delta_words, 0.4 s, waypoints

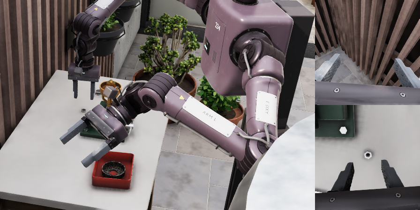R -185 967 1647, 1 100 0, -100 1 4, 50. L -129 747 1008, -71 47 -53, -60 0 80, 98. Base. Camera 1839, 5 51 86, 100 -9 0

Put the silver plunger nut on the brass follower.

R left 1 down 25 ccw 4 L right 0 B500500500
